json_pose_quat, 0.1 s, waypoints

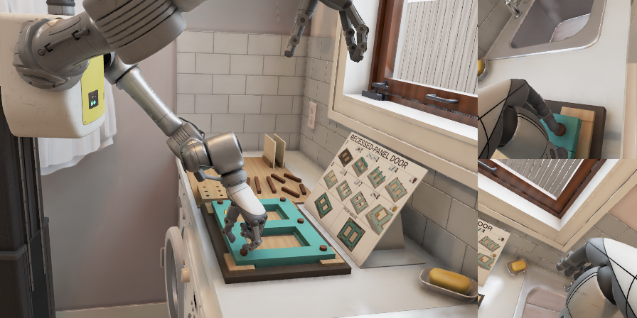R 626 -317 528, 0 0 -100, 99 -11 0, 104, tips 9 -10 133, 25 112 135, 7 113 135, -11 113 131. L 499 -192 64, -16 12 -98, -78 59 20, 12, tips 16 -30 122, 18 -70 123, 7 -47 80, -11 -44 71. Base. Camera 423 -1147 560, 7 96 -28, 100 -6 5
{"right": {"position": [0.626, -0.317, 0.528], "rotation": [0.002, -0.743, -0.669, 0.001], "gripper": 0.104, "thumb": [0.009, -0.010, 0.133], "index": [0.025, 0.112, 0.135], "middle": [0.007, 0.113, 0.135], "ring": [-0.011, 0.113, 0.131]}, "left": {"position": [0.499, -0.192, 0.064], "rotation": [0.046, 0.444, -0.890, -0.090], "gripper": 0.012, "thumb": [0.016, -0.030, 0.122], "index": [0.018, -0.070, 0.123], "middle": [0.007, -0.047, 0.080], "ring": [-0.011, -0.044, 0.071]}, "base": [0.000, 0.000, 0.000]}

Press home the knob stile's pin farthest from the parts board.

{"right": {"position": [0.626, -0.318, 0.527], "rotation": [0.000, -0.740, -0.673, 0.002]}, "left": {"position": [0.497, -0.190, 0.047], "rotation": [0.042, 0.444, -0.891, -0.085], "index": [0.017, -0.072, 0.124], "ring": [-0.011, -0.044, 0.070]}}
